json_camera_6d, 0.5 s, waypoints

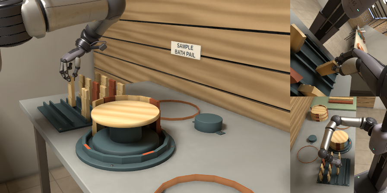R -274 -68 1102, -6 96 26, -84 9 -53, 4, tips 12 31 105, 20 47 106, 5 47 106, -8 34 51. Base. Camera 380, 0 -96 -29
{"arm": {"position": [-0.274, -0.068, 1.102], "rotation": [0.533, 0.251, -0.808, -0.844, 0.090, -0.528], "gripper": 0.004, "thumb": [0.012, 0.031, 0.105], "index": [0.020, 0.047, 0.106], "middle": [0.005, 0.047, 0.106], "ring": [-0.008, 0.034, 0.051]}, "base": [0.000, 0.000, 0.000]}

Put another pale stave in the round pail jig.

{"arm": {"position": [-0.247, -0.076, 1.005], "rotation": [0.276, 0.282, -0.919, -0.958, 0.009, -0.285], "gripper": 0.000, "thumb": [0.014, 0.044, 0.100], "index": [0.019, 0.042, 0.104], "middle": [0.005, 0.042, 0.103], "ring": [-0.008, 0.035, 0.048]}, "base": [0.000, 0.000, -0.001]}
